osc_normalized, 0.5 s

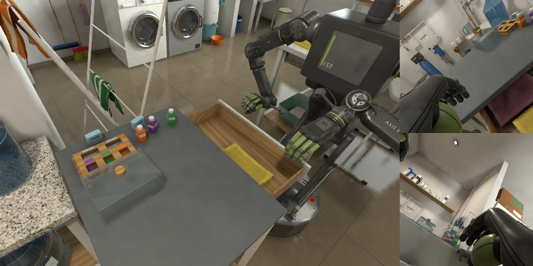R 227 -259 828, 96 0 -27, 27 0 96, 12, tips 15 33 125, 21 60 126, 4 60 125, -12 61 122, -28 63 109. L 416 86 971, 28 -7 -96, -95 16 -28, 59, tips 15 -10 124, 21 -84 125, 4 -84 126, -13 -83 122, -28 -86 109. Base. Camera 982 241 1495, -48 -53 -70, -78 62 6

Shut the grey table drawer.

[0.051, 0.001, -0.350, -0.001, -0.043, 0.006, 0.75, 0.000, 0.000, 0.000, 0.000, 0.000, 0.000, 0.000, 0.000, 0.000, 0.000, 0.000, 0.000, 0.000, 0.000, 0.000, 0.011, 0.018, 0.018, 0.031, -0.005, 0.011, -0.22, 0.000, 0.000, 0.000, 0.000, 0.000, 0.000, 0.000, 0.000, 0.000, 0.000, 0.000, 0.000, 0.000, 0.000, 0.000, 0.000, 0.000, 0.000]
